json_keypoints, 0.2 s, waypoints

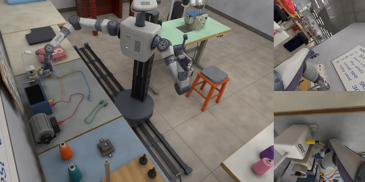R 608 -542 848, 93 35 -7, -10 8 -99, 0, tips 14 37 124, 16 59 126, 7 45 63, -10 43 56, -22 41 51. L 447 433 1268, 96 -23 13, -24 -97 1, 96, tips 15 12 123, 21 -106 124, 4 -106 125, -13 -107 122, -28 -104 102. Base. Camera 1267 570 1851, -65 -28 -71, -47 88 8
{"right": {"points": [496.0, -583.9, 856.3, 609.1, -542.4, 858.1, 607.0, -540.7, 838.0], "thumb": [14.1, 36.9, 124.0], "index": [15.6, 59.2, 125.5], "middle": [6.7, 45.2, 63.2], "ring": [-10.0, 43.1, 56.3], "little": [-21.6, 41.4, 51.4]}, "left": {"points": [331.8, 461.0, 1251.9, 433.6, 376.6, 1268.3, 461.1, 489.3, 1267.5], "thumb": [15.0, 12.0, 123.1], "index": [21.1, -105.7, 124.2], "middle": [4.0, -106.2, 125.3], "ring": [-12.6, -106.9, 121.5], "little": [-28.2, -104.4, 102.2]}, "base": [0.0, 0.0, 0.000]}

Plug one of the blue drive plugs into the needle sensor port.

{"right": {"points": [503.7, -586.8, 864.6, 616.6, -545.3, 861.8, 613.6, -543.0, 842.2], "thumb": [19.5, 71.5, 106.0], "index": [23.3, 24.7, 106.0], "ring": [-10.2, 42.9, 56.4], "little": [-21.2, 41.4, 51.4]}, "left": {"points": [332.4, 460.8, 1251.8, 434.2, 376.5, 1268.1, 461.7, 489.2, 1267.3]}, "base": [0.1, 0.1, 0.000]}
